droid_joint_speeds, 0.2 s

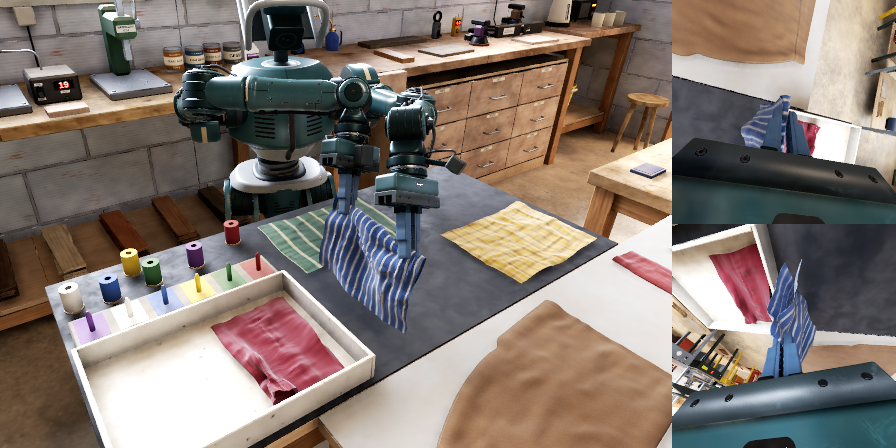R joints 112 -1 -98 67 -98 91 -139, 574 22 215, 47 -19 -86, -33 87 -37, 2. L joints 99 6 -81 36 78 -69 -123, 733 79 211, 55 -14 -82, 33 -87 37, 8. Torso joints 291. Base. Camera 1353 -223 651, -83 24 -50, 27 96 2

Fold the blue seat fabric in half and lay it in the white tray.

[0.00, 0.01, 0.00, 0.01, 0.00, 0.00, 0.00, 0.99, 0.00, -0.02, 0.00, -0.03, 0.00, 0.00, -0.01, 0.94, 0.000, 0.002, -0.013, 0.00]
